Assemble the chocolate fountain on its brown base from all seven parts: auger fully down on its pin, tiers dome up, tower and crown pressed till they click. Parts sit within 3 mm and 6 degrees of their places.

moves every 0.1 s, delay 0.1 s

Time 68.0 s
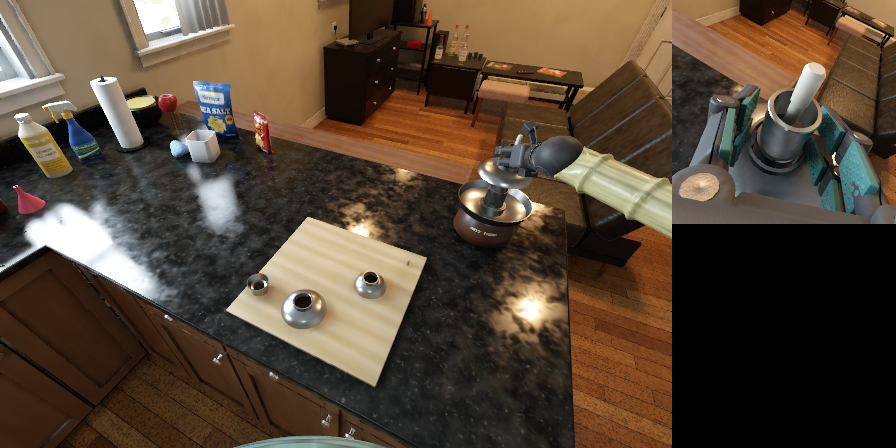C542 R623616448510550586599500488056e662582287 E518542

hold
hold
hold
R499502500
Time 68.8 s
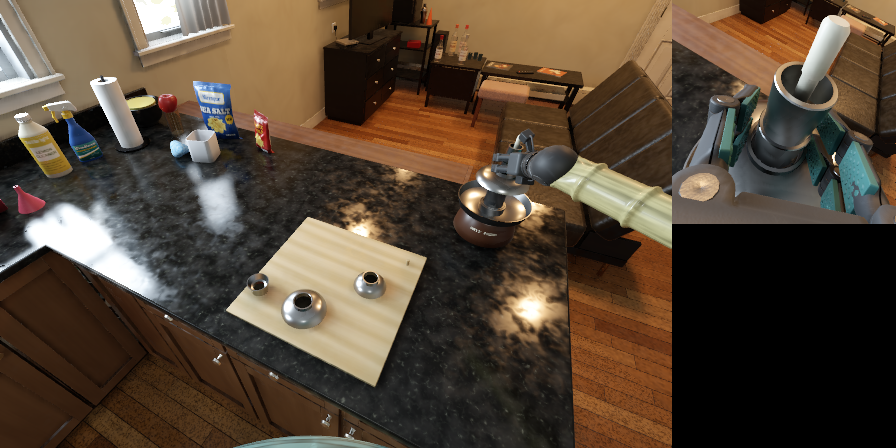C542 R623621448510550586599500488056e662584287 E518542

R499514500
R499518500
R499520500
R499517500501500500500
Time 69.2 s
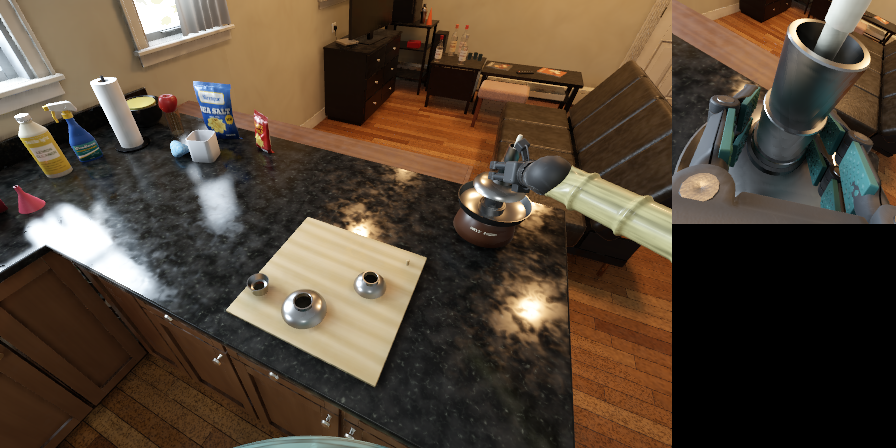C542 R623629448510551586599500488056e661588287 E518542

R499511500
R499507500
R499505500
R500502500
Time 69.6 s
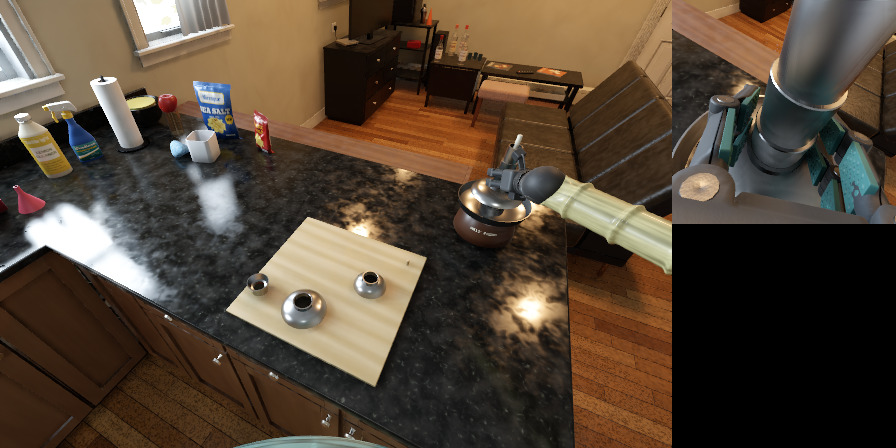C542 R623633448510550586599500488056e661590287 E518542

hold
hold
R500501500500500500527
hold
hold
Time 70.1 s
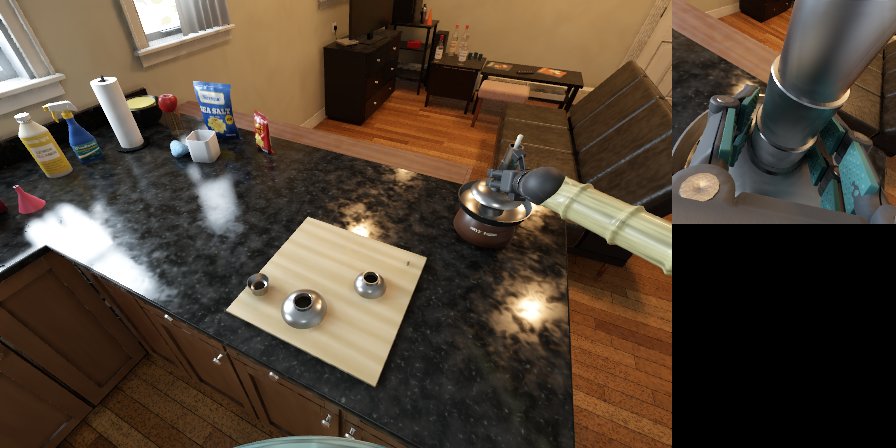C542 R623633448510550586599500488058e661590287 E518542

R499499500
hold
hold
hold
hold
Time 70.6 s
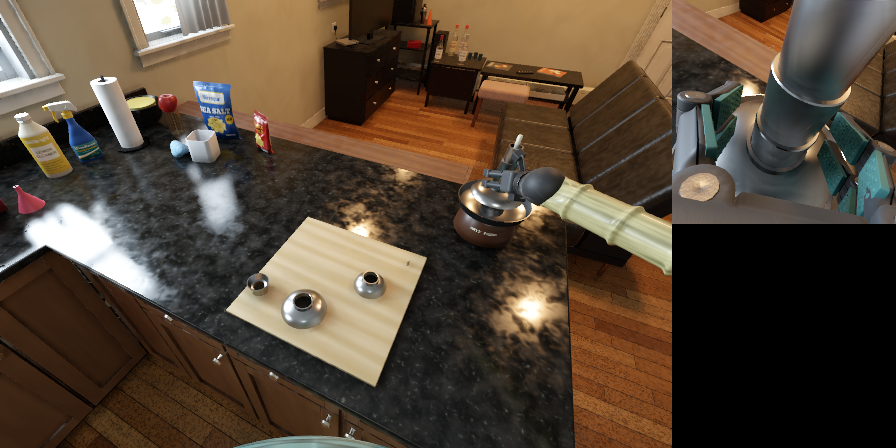C542 R623633448510550586599500488084e661590287 E518542

R497497491500500500518
R493495480e508503487
R485494470499498500500
R476496463499496500500
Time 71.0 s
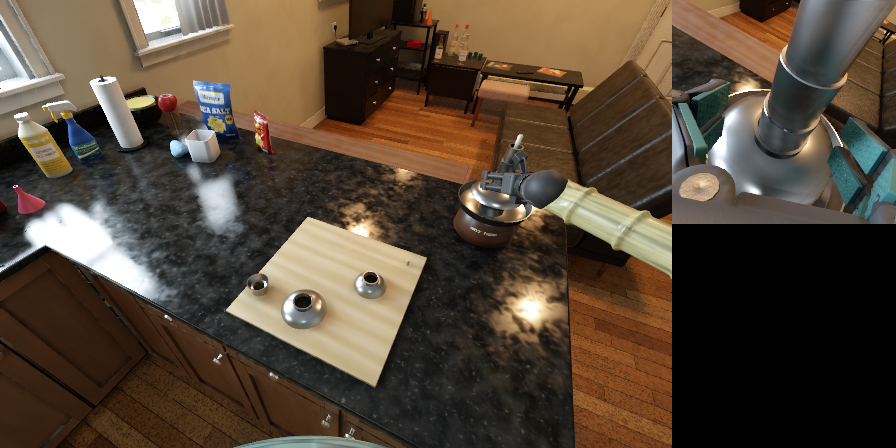C542 R620632442510550586599500488102e663591284 E518542

R469497461499496500500
R463500461499495500500
R458501463499494499500e507503486
R457503465498493499500e504504491
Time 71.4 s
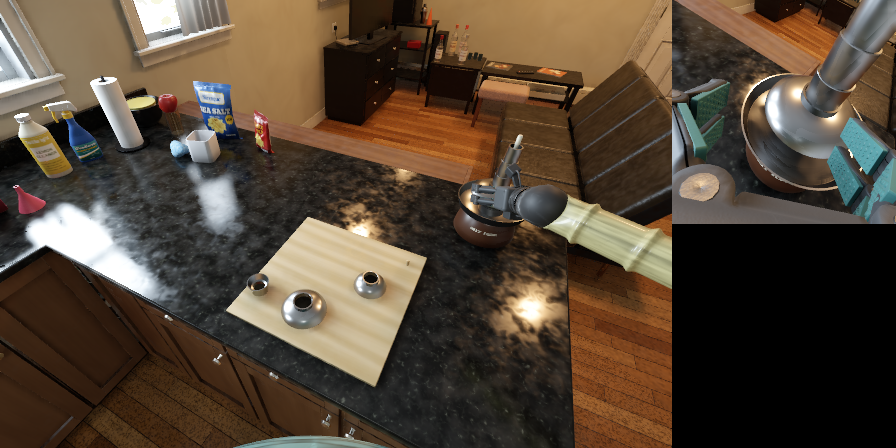C542 R607631425504551586600500495102e668590275 E518542

R455505467498493500500
R455505469498493500500
R454506470498492500500
R453506471498492500500
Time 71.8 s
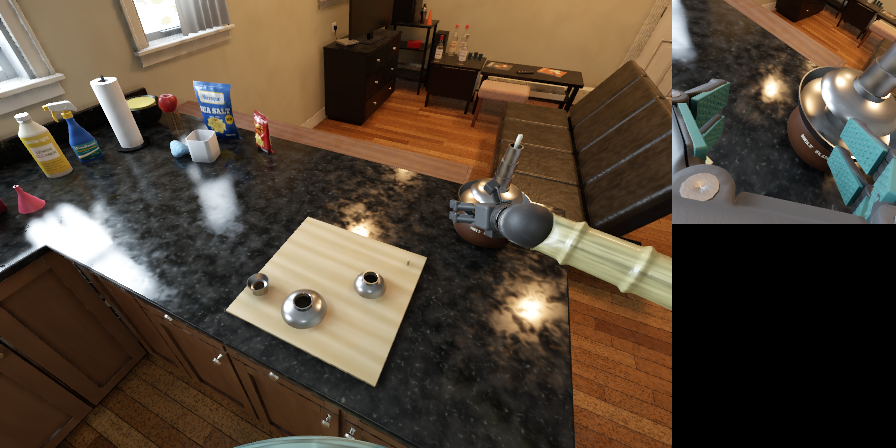C542 R585633409495553585600499507102e669592272 E518542

R452507472498492500500e496506506
R452508473498492500500e495507508
R451509474498491500500e493506511
R451509474498491499500e492506513
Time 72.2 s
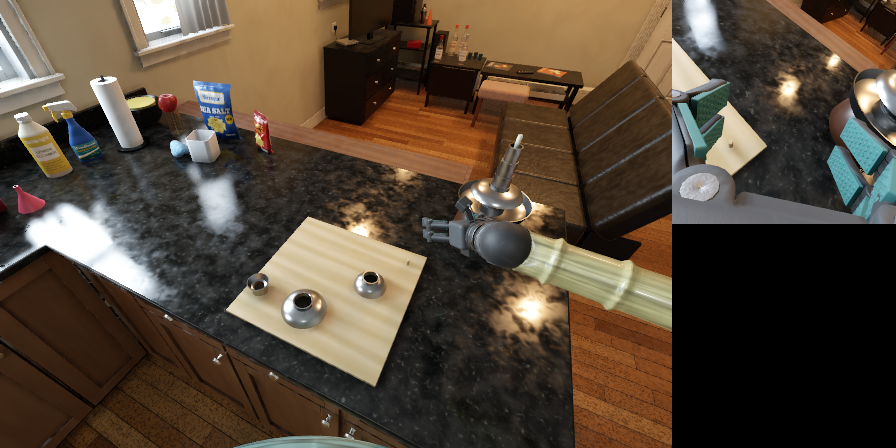C542 R564636397485555582598499519102e667594275 E518542

R451509475498492499500e491508515
R451509476498492500500e489509517
R452510477498492500500e487508519
R451511477498492500500e484511521
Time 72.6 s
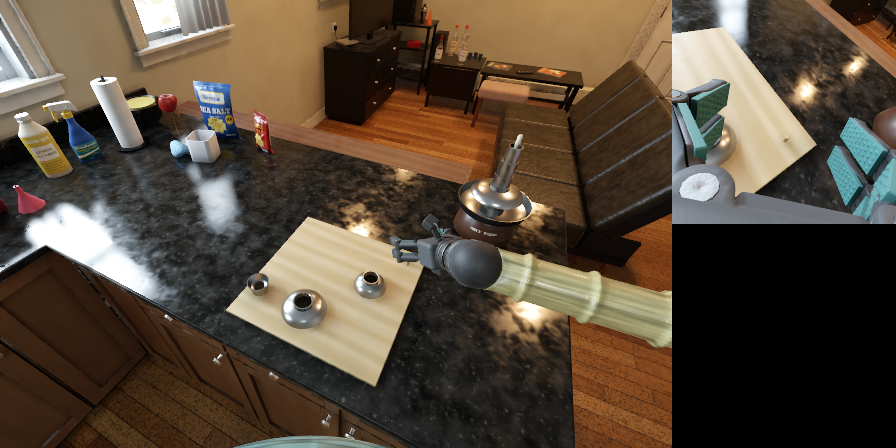C542 R546640388477557579596499529102e664597281 E518542

R450511478498492500500e482512523
R451512479498492500500e480512524
R450512480498492500500e476513526
R450513481499493499500e474515527
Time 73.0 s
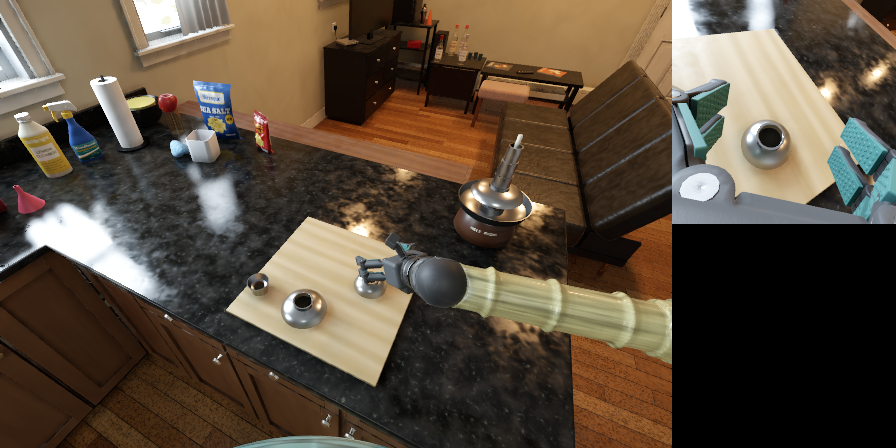C542 R521645377467559573591500541102e653604294 E518542

R450514482499494499500e473516527
R450515482498494500500e470518526
R451517484498494500500
R452518486499495500500
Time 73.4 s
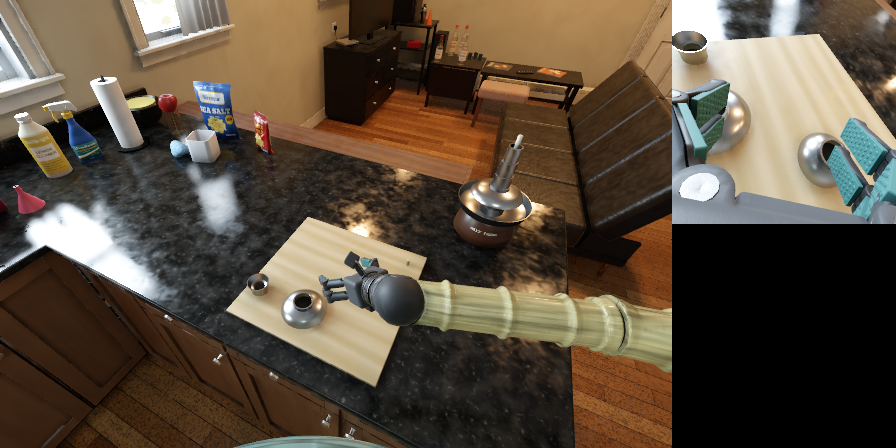C542 R502651371462561569588500548102e644610303 E518542

R454518490500496500500
R459518492500497500500
R470515496
R481511498
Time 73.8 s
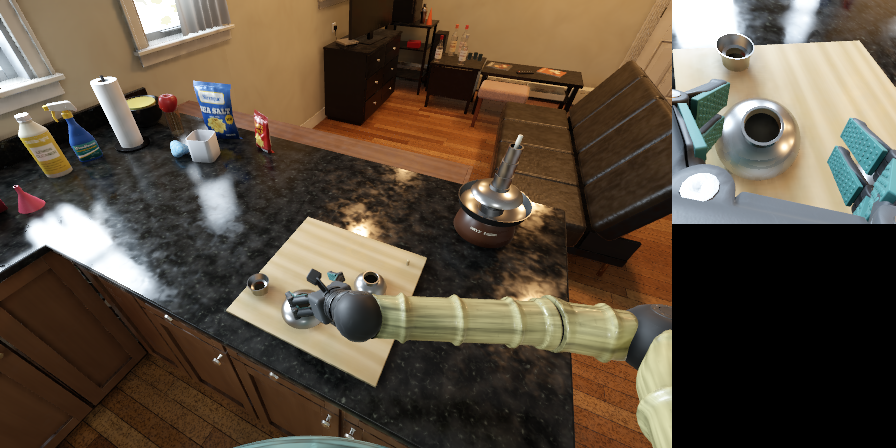C542 R484659366458561567585500553102e629618313 E518542

R491505499
hold
hold
R500500500
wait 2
R500501500
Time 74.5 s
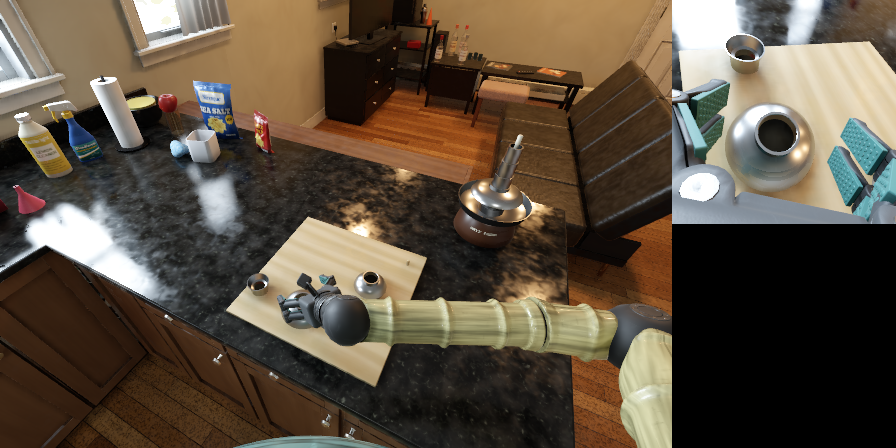C542 R480661366458561567585500553102e624621315 E518542

hold
R500500500
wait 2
R497505505
R494510510
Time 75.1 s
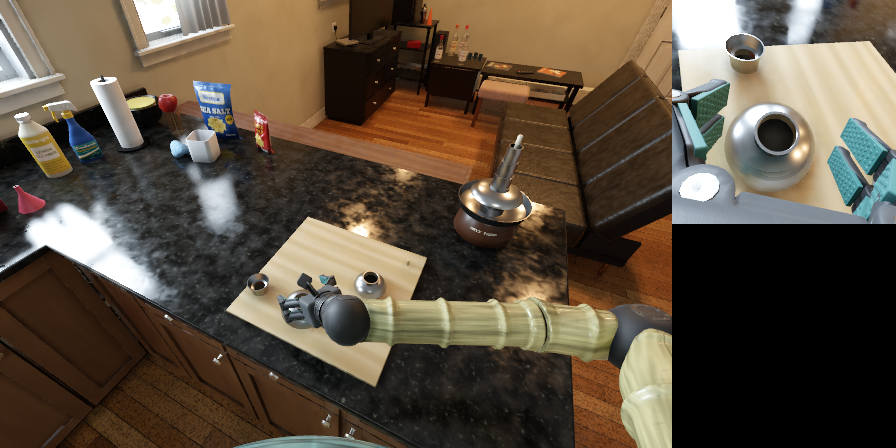C542 R480661367458561567585500553102e623621315 E518542

R494512509e493508501
R496511506e495509499
R498506503500500500500
hold
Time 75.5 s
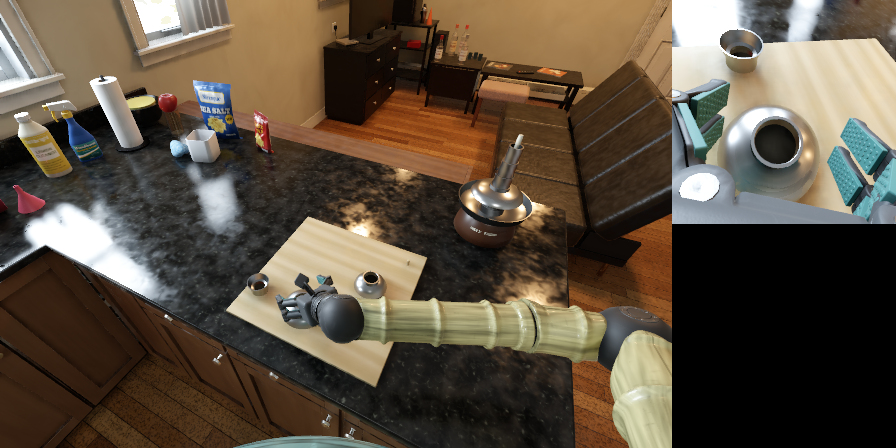C542 R478666370458561567585500553102e622624315 E518542

R500500500
hold
R500500500500500500460
R500500500500500500460
R500500500500500500460
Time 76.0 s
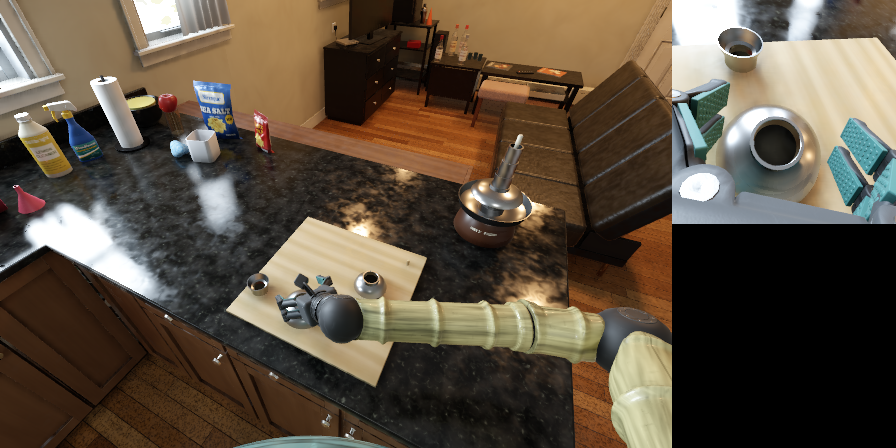C542 R478666370458561567585500553099e621624315 E518542

R500500500500500500460
R500500500500500500460
R500500500500500500460
R500498500500500500490
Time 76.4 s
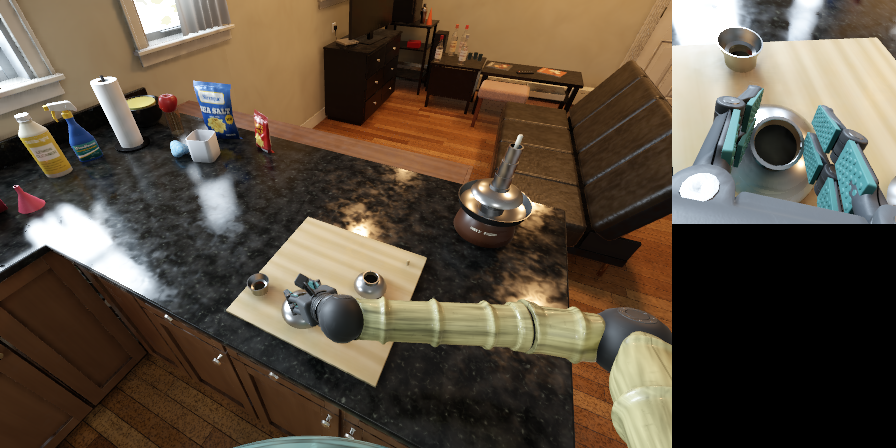C542 R478666370458561567585500553050e621624315 E518542

R501491501500500500490
R505481503500500500490
R513471507500501500500
R520463511500502500500
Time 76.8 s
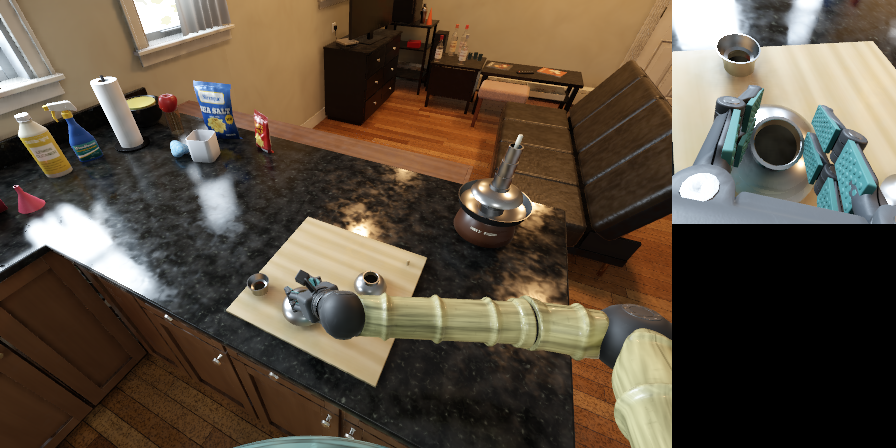C542 R479662371458561567585500553050e623621316 E518542

R526460514500503500500e520469498
R531461516500504500500e522471494
R532462518500504500500e522472492
R534463519500504500500e523471490
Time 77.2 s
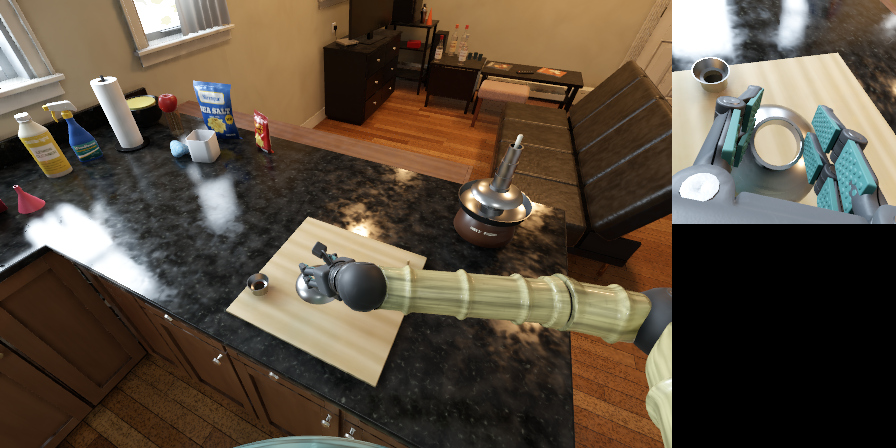C542 R490646377461561569587500549050e631608315 E518542

R536465520500505500500e522471489
R536466520500505500500e521473488
R537467521500505500500e520474487
R538468521500505500500e519475486
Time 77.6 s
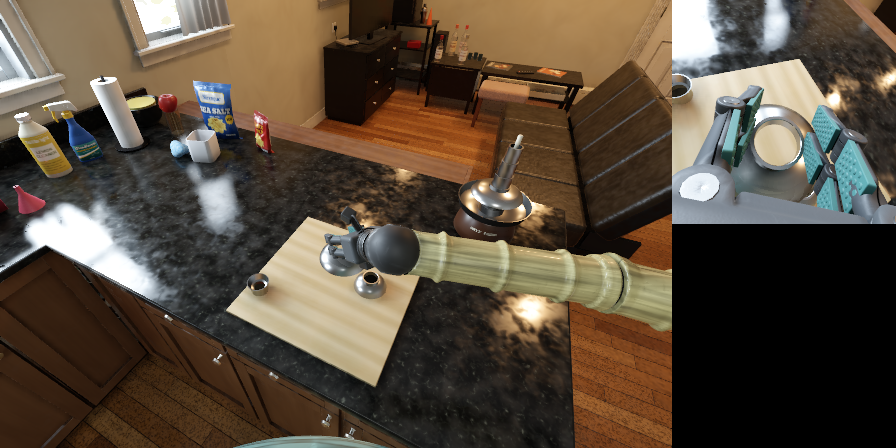C542 R506631385466562571590500543050e641596310 E518542

R538469521500506500500e518477486
R538470521500506499500e517479486
R539471522500506499500
R539472522500506500500
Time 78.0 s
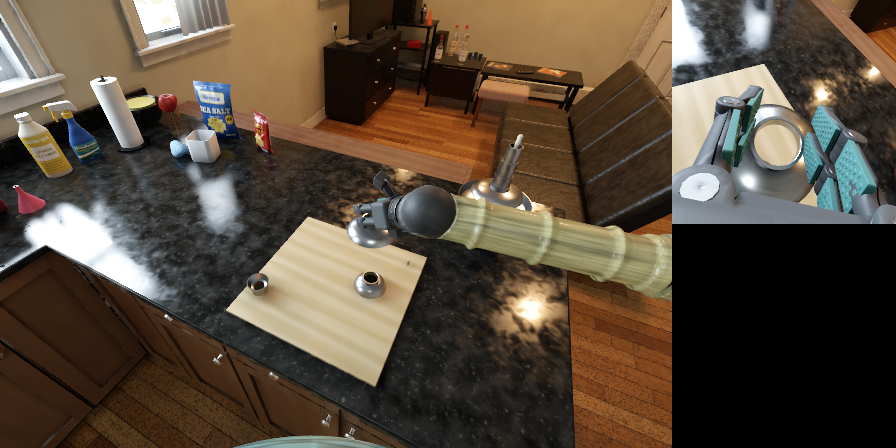C542 R523617395472562574594500535050e649586303 E518542

R540472522501506500500
R541472522501506500500
R541474522500506500500
R541475523500507500500e509488489
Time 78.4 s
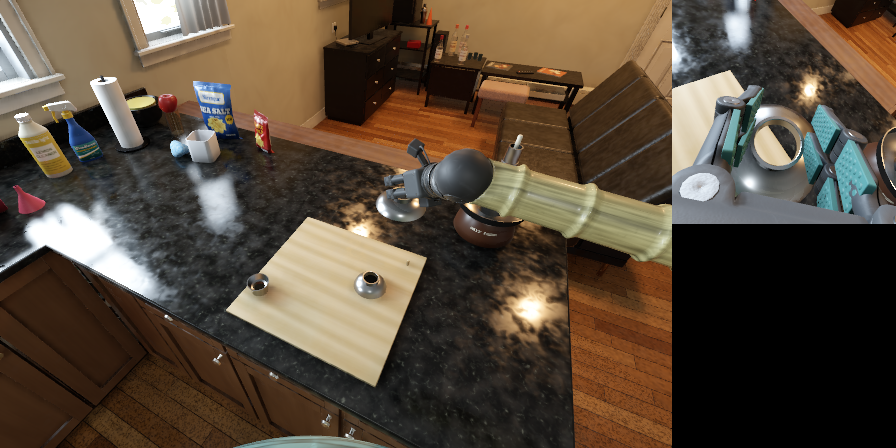C542 R541605404479561576596500527050e655577297 E518542

R541476523500506500500e508491490
R543476523500506500500
R543477523500506500500
R542479523501506499500
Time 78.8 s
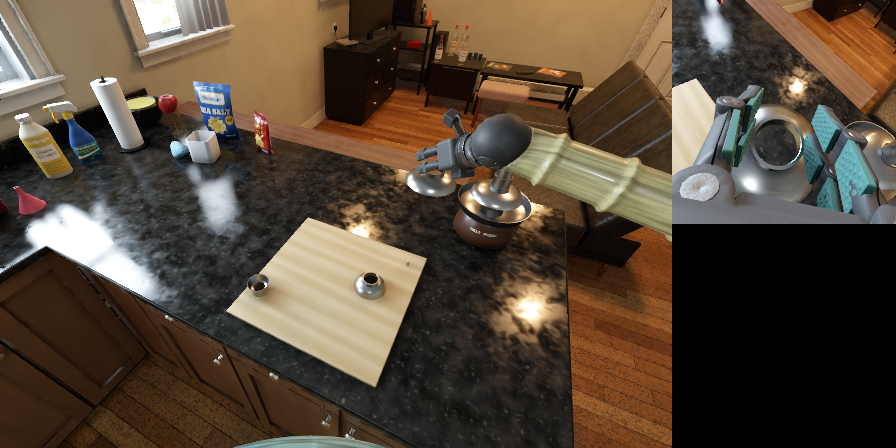C542 R560595415485562577598501518050e659573292 E518542

R543480524501506499500e503493495
R543481524500506500500e504495494
R544483524500505500500e503494495
R544483524501505500500e501493498
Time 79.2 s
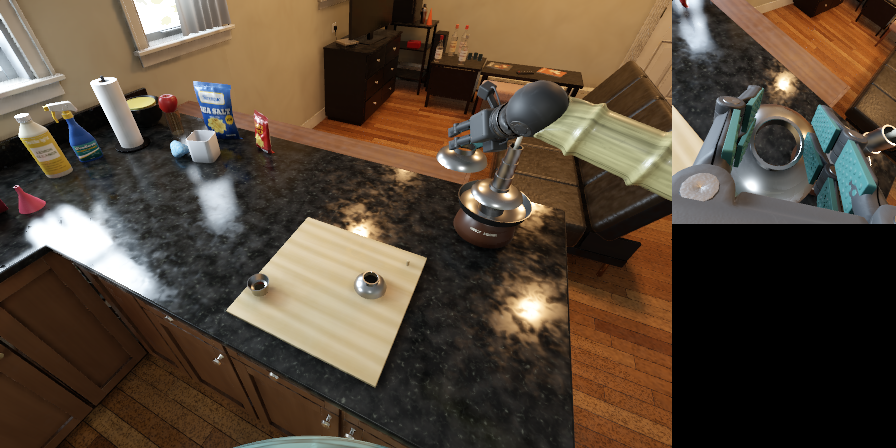C542 R579586425492562578600500510050e661568289 E518542

R544485524501505500500e501495498
R545488524500505499500e499496501
R545492525500504499500
R545494525501504500500
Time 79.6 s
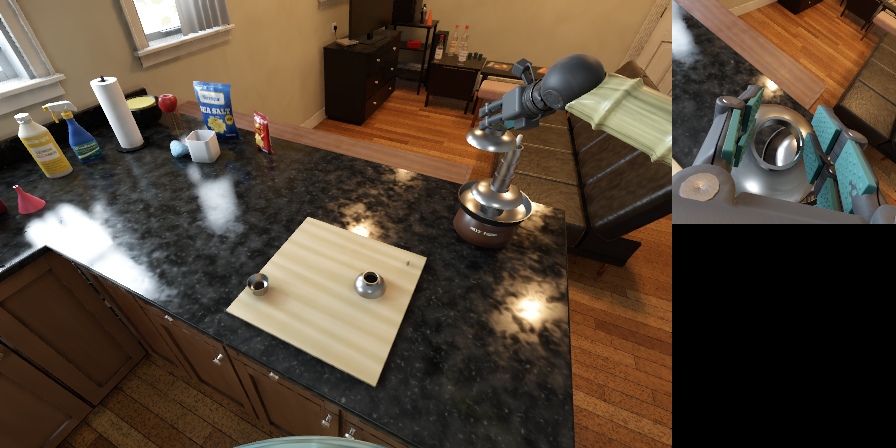C542 R599580436498562579600500503050e661566289 E518542

R542499523
R537502520500502500500
R528504515
R517504510
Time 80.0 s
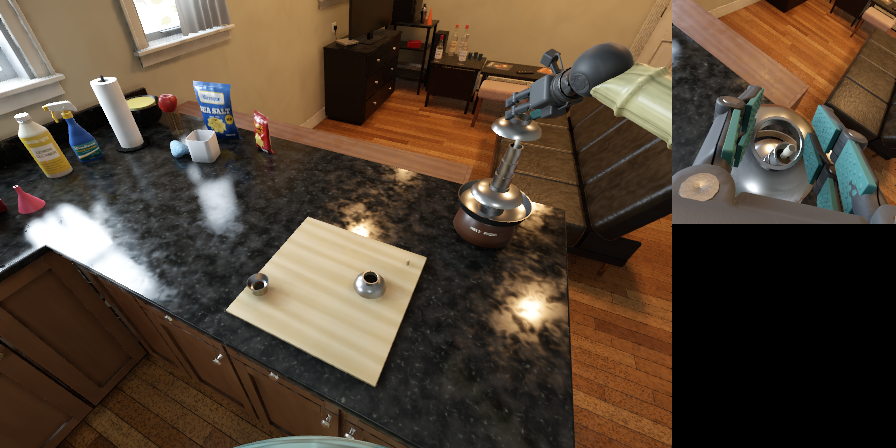C542 R619579447501562578600500498050e659565290 E518542

R507502505501500499500
hold
R499499499
hold
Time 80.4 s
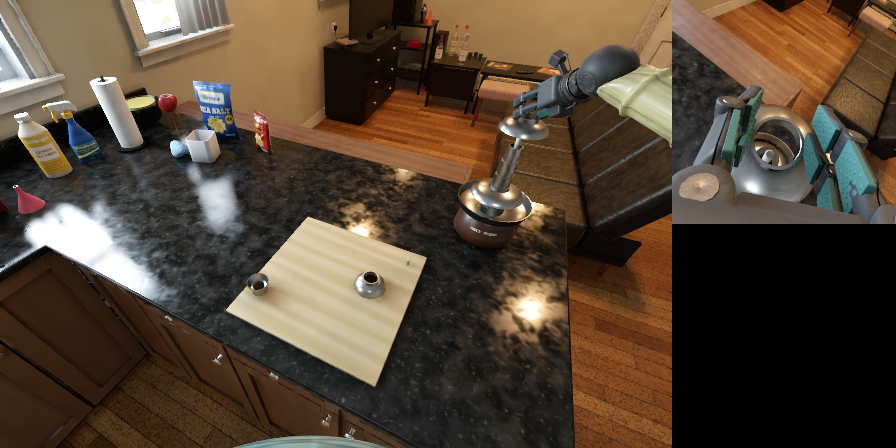C542 R623580449501561579600500498050e659566291 E518542

hold
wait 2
R498499499
hold
hold
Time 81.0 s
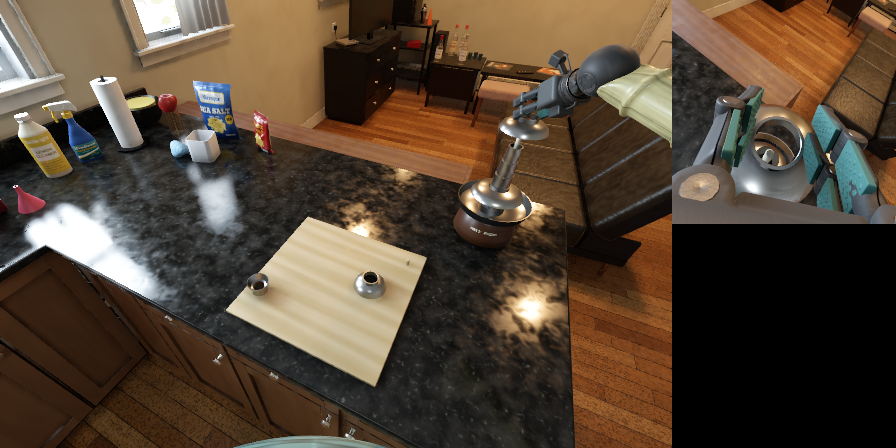C542 R623580449501561579600500498050e659566290 E518542

hold
R500510500e501507499
R501521500500500501500e502514498
R501533501e502517499
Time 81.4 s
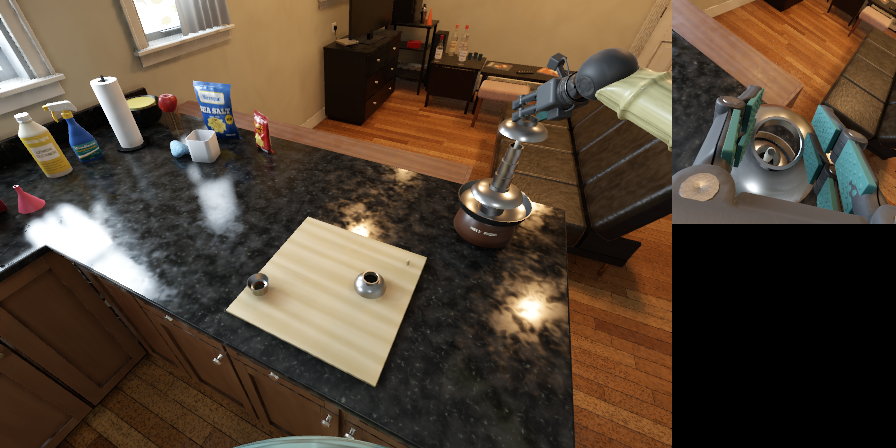C542 R623583449501562579600500498050e660566291 E518542

R500540501
R499542500
R498538499
R498527500
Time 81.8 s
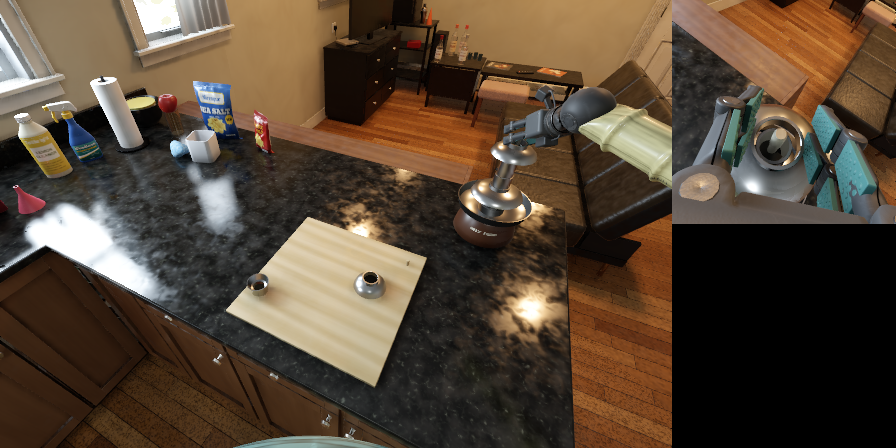C542 R623602449501561579600501498050e661576289 E518542

R499518500e500512499
R499508500
R499502499
hold
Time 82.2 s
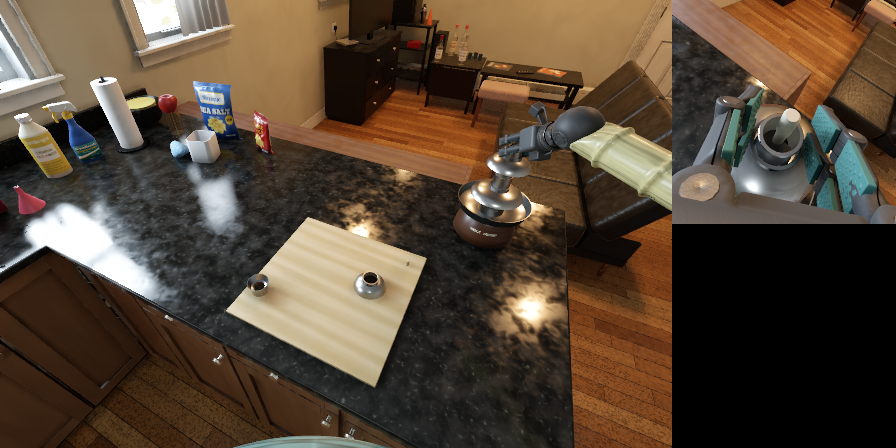C542 R623608449501561579600501498050e660579289 E518542

hold
R499501500
R498504500
R498507499
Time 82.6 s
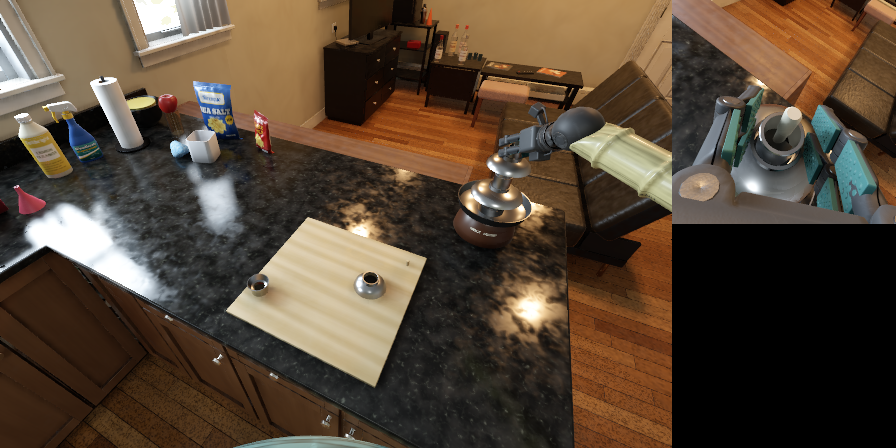C542 R623609449501561579600501498050e661580289 E518542

R499508499
R500511500
R500514500500500499500
R499515500
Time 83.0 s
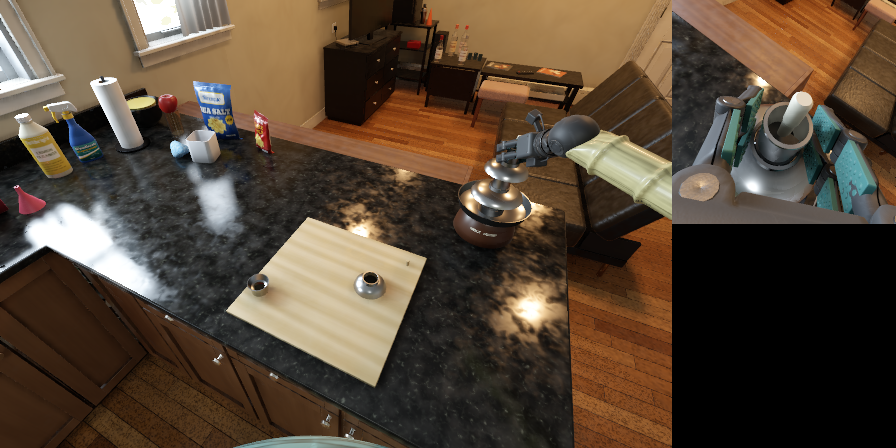C542 R623613449501561579600501498050e661581289 E518542

R499515500
R499513500
R499511500
R499507499
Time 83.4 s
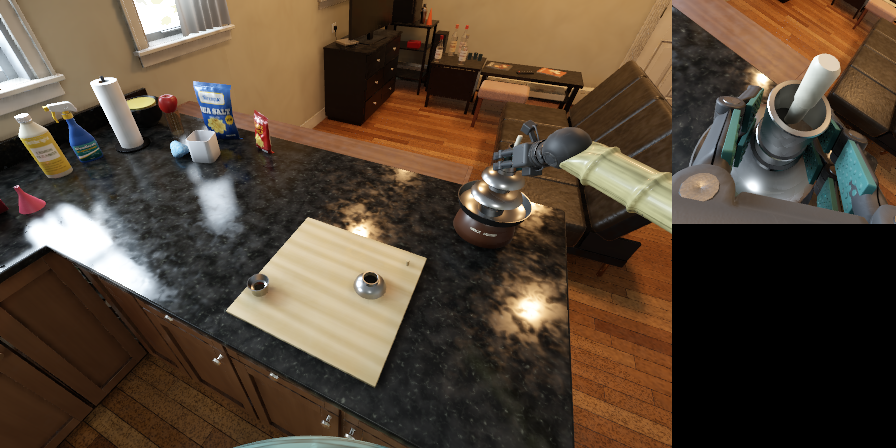C542 R623619449501561579600500498050e660584289 E518542

R499504500
R499501500
hold
hold
R499501500500500500527
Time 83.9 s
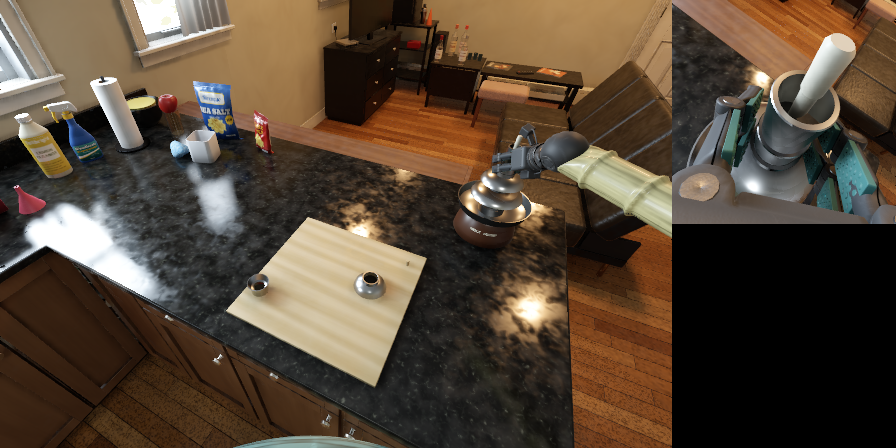C542 R623621449501561579600500498050e660584289 E518542

hold
hold
hold
hold
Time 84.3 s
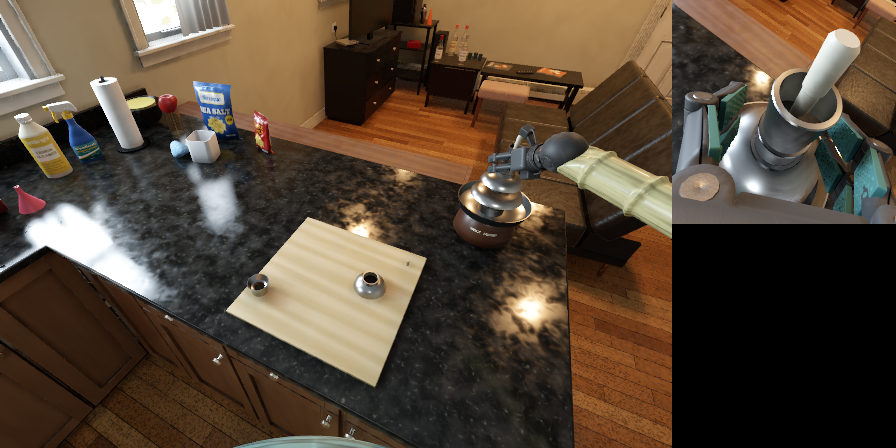C542 R623621449501561579600500498078e660585289 E518542

hold
R499497491500500500520
R496496480
R491496468499499500500e514500478
R484498461497498500500e514501477
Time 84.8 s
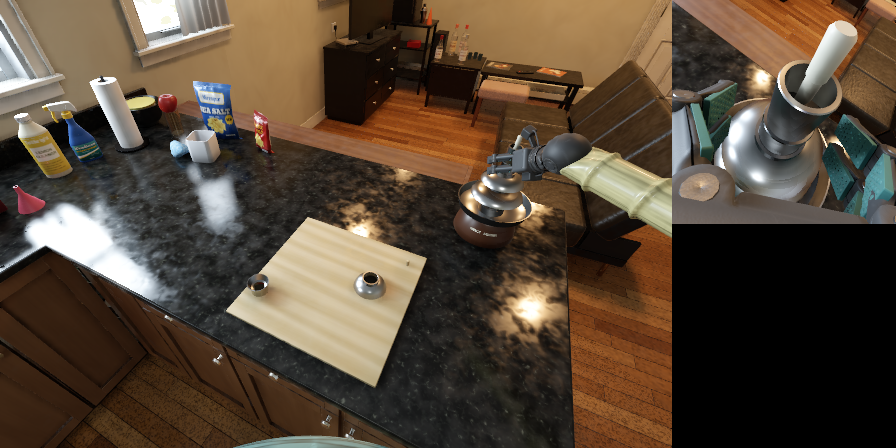C542 R622620444501561579600500498098e663584285 E518542

R476502459495497500500
R468505460495497499500
R463509462494497499500
R461512465493496499500e502501496
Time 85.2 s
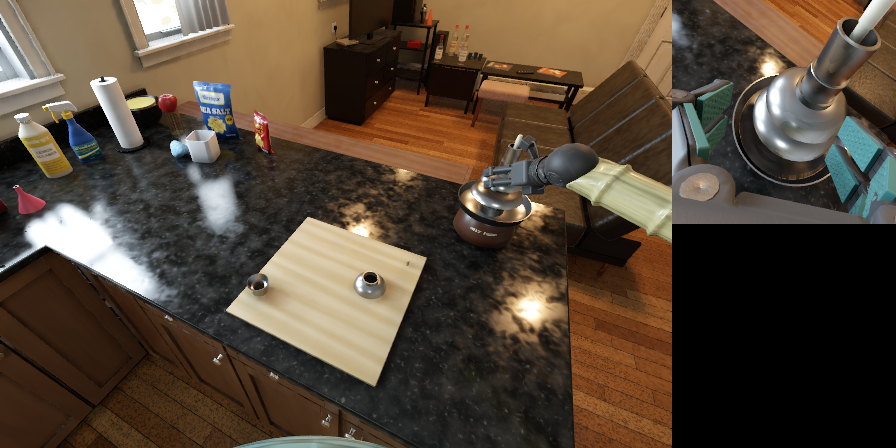C542 R612621427499565576600499502098e668583276 E518542

R460513468493495499500
R458515470493495499500
R456516473493496500500
R455517474492496500500e494504511
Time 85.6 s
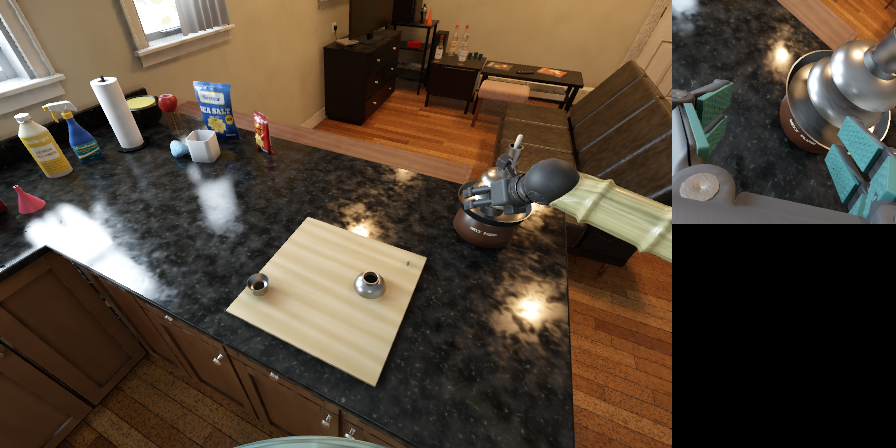C542 R592627411495573568600498509098e668583276 E518542

R455518476492495499500e491506515
R455519477492495499500
R455521479492496499500
R455521481493496499500
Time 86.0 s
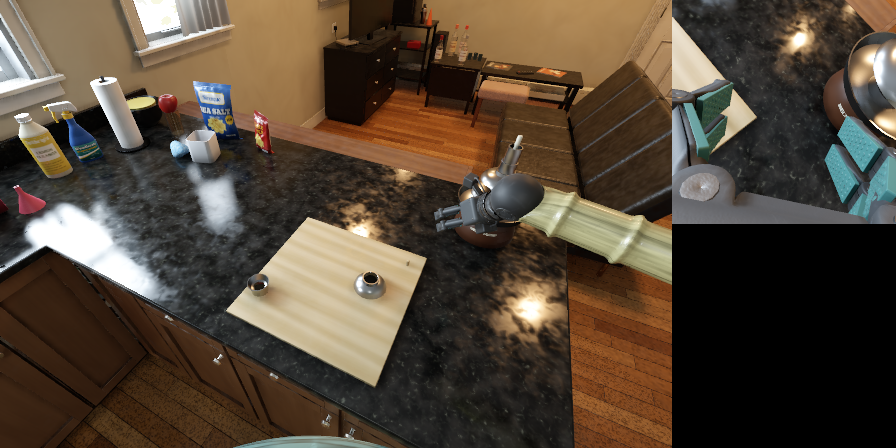C542 R576634402492579561599498515098e665585281 E518542

R453521482493495499500
R454521483493496499500e481509526
R454523484493496499500e480512526
R454524486494496499500e477513527
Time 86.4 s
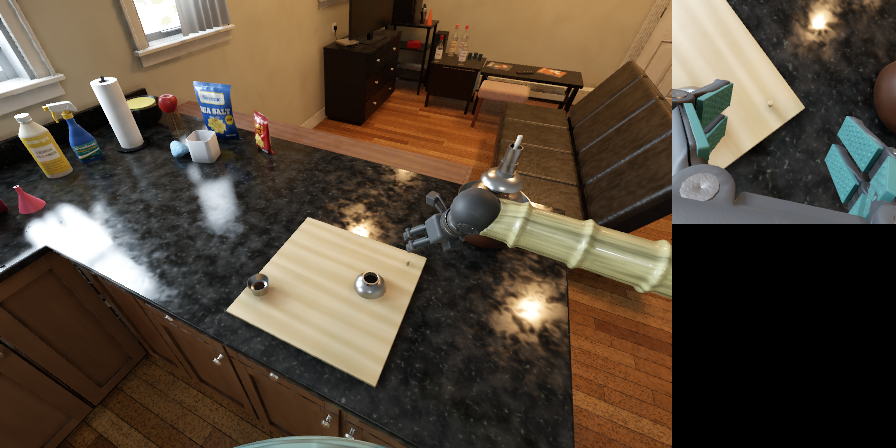C542 R556643394490585552598499521098e658588292 E518542

R454523489495497500500e474512528
R455524491495497500500e473514527
R458524494496498499500
R463522497497498499500
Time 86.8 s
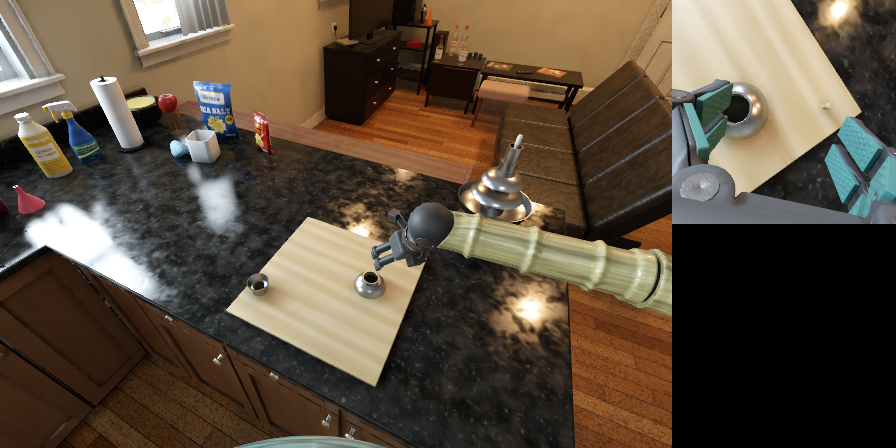C542 R536654389488589544597500526098e647593304 E518542

R473516500
R482511500
R492506500
hold
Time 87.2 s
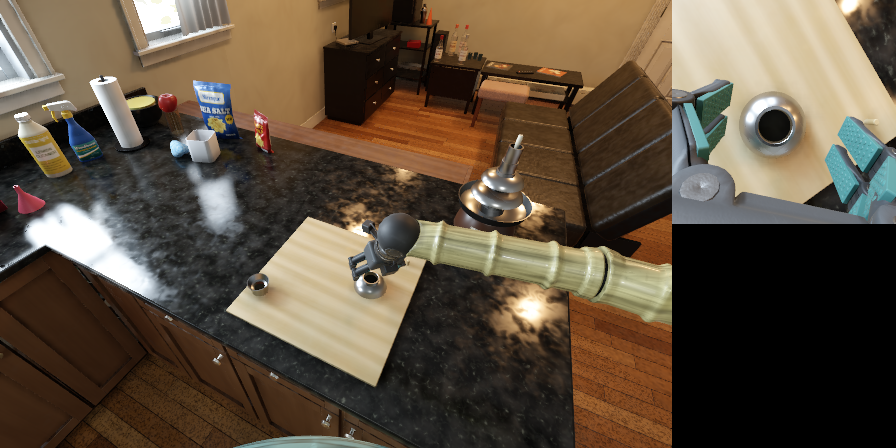C542 R524661388489590541596500527098e638597312 E518542

R500499500
hold
R499501500
R499506504
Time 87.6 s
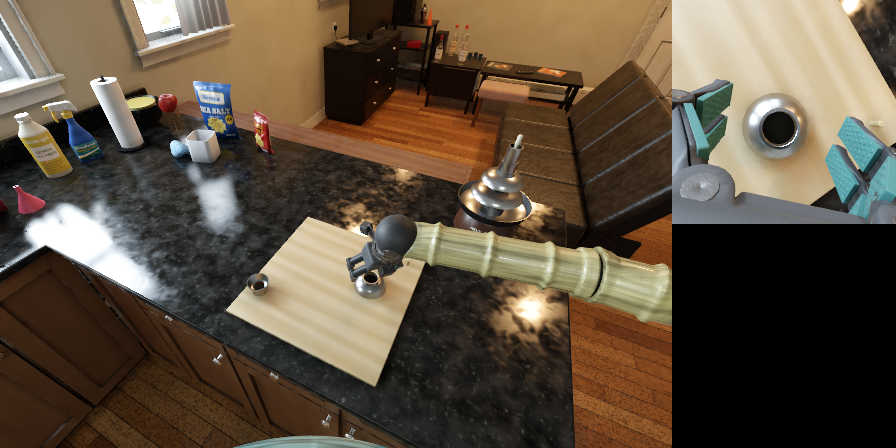C542 R523662388488590542596500527098e638598312 E518542

R498511507
R498512506
R499511504e498510499
R500506502e499507499
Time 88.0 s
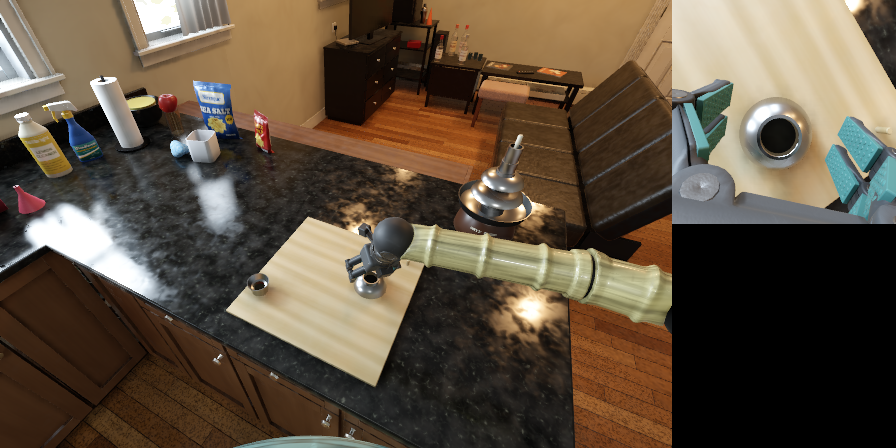C542 R522666390488590541596500527098e636599313 E518542

hold
R500500500
hold
hold
hold
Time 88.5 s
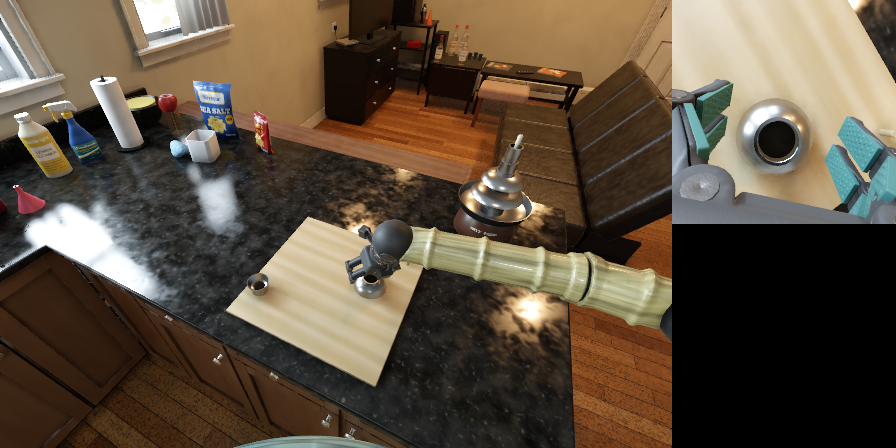C542 R522668391488590542596500527098e636601313 E518542

hold
R500500500
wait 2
R500500500500500500460
R500500500500500500460
R499500500500500500460
R499499500500500500460
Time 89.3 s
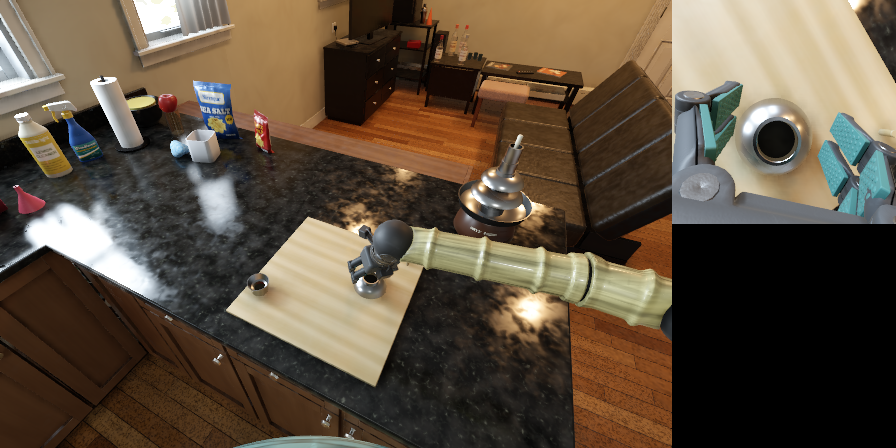C542 R522668391488590542596500527073e636601313 E518542

R500499500500500500460
R500500500500500500460
R500500500500500500490
R500500500500500500490
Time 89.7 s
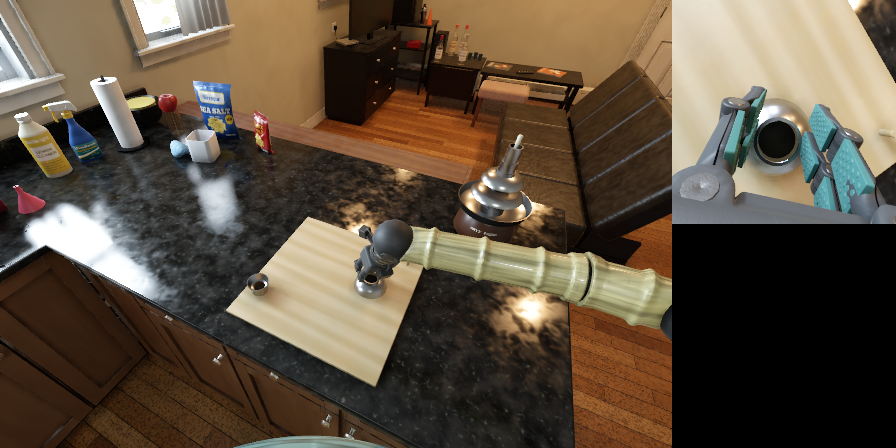C542 R522668391488590542596500527045e636601313 E518542

R500495500500500500490
R502486501
R507475504
R513466507500501500500
R518459511500502500500e511479495
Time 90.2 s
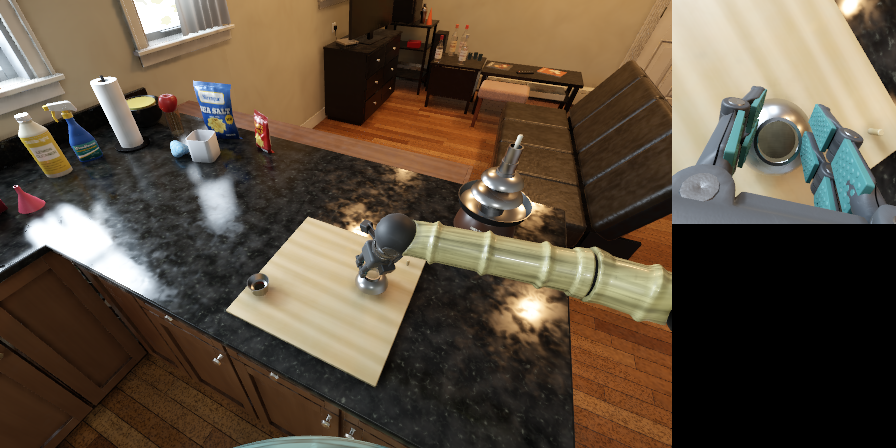C542 R524662392488590542596500527045e637598313 E518542

R521457513500502500500e510478495
R524456515500503500500e511476494
R526456516500503500500e511476493
R527458516499503500500e510478493
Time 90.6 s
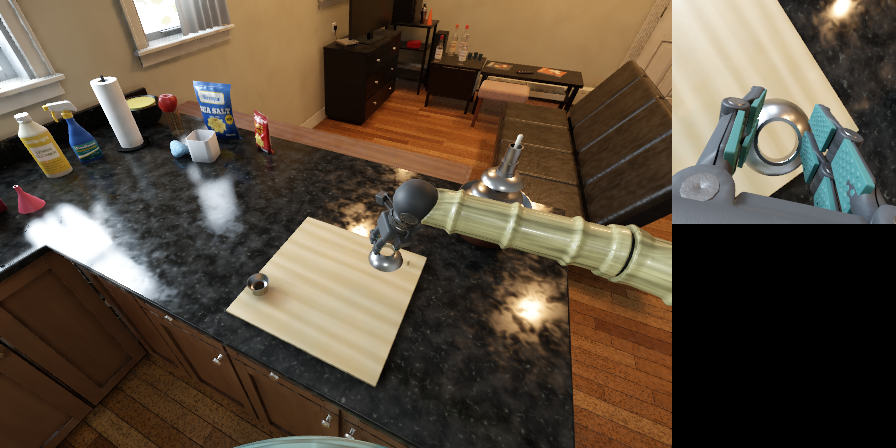C542 R535641398490590542597500523045e643585309 E518542

R528459517500503500500
R529461518500503500500
R529461518500504500500
R531462519500504500500
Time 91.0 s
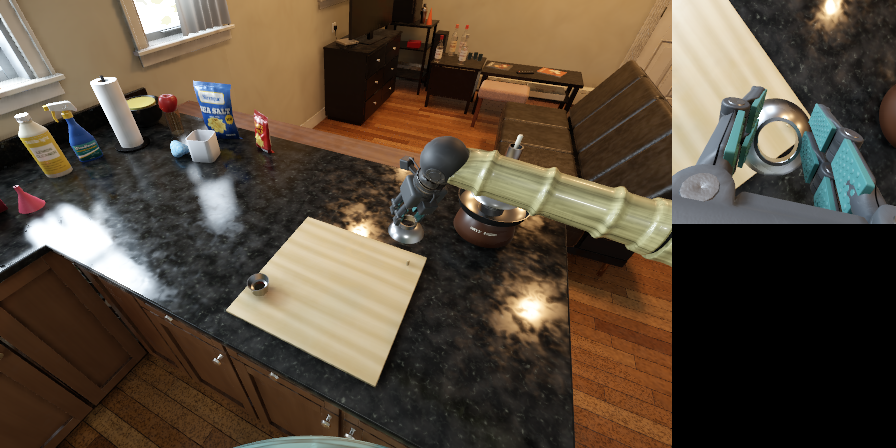C542 R546626405491590542598500520045e646578307 E518542

R532463519500504499500e506485494
R533463520500504499500
R533466520500504500500
R534467521501504500500
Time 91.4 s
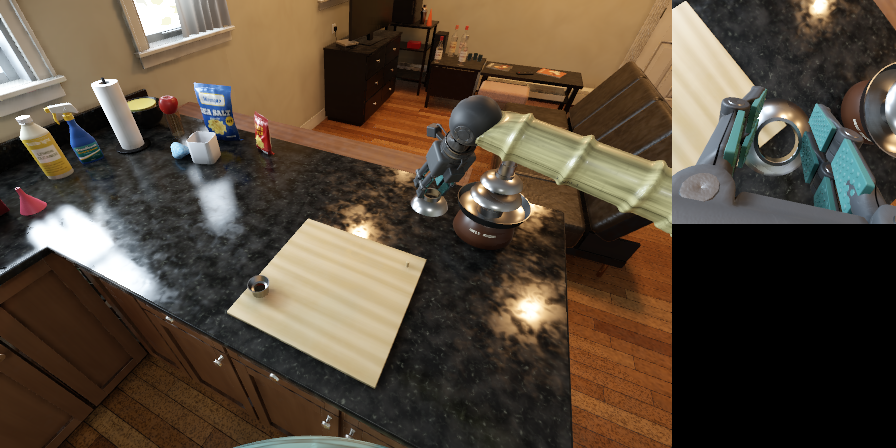C542 R562609414494590542599500513045e649570304 E518542

R535467521501504500500
R536469521500504499500e500488498
R537470522500504499500
R538473524500503500500
